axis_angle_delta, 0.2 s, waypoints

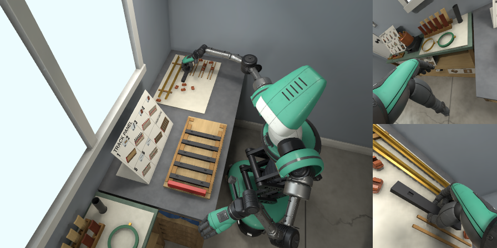R 464 -755 827, 0 -1 -100, 91 -41 0, 12, tips 15 28 125, 15 67 126, 6 43 74, -10 40 66, -22 39 59. L 515 386 1026, 1 -1 -100, -99 -17 -1, 96, tips 15 12 123, 21 -106 124, 4 -106 125, -13 -107 122, -28 -104 102. Base. Camera 662 646 2046, -8 -60 -80, -99 14 0

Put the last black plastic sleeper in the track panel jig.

right position: 0.0 0.0 0.0; rotation: 0.02 0.81 0.59 0.1; gripper: 0.0; thumb: 0.0 0.3 0.0; index: 0.0 -0.4 0.0; middle: 0.0 0.0 0.1; ring: 0.0 0.0 0.1; little: 0.1 0.0 0.1
left position: 0.0 0.0 0.0
base: 0.0 0.0 0.0
